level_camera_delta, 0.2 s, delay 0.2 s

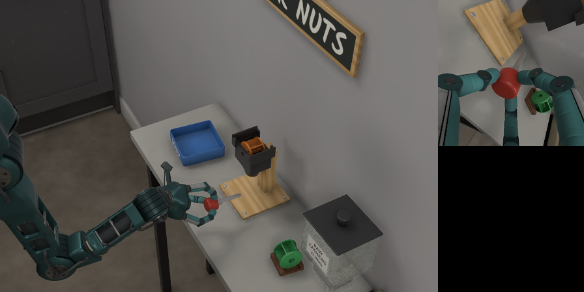R -29 1236 1099, 76 51 41, 64 -43 -64, 30, tips 0 -26 151, 15 9 151, -23 13 152. Base. Camera 1343, 0 69 73, 100 0 0

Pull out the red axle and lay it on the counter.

R507551464496500507485t500531483i465480470m540477469 B500500500
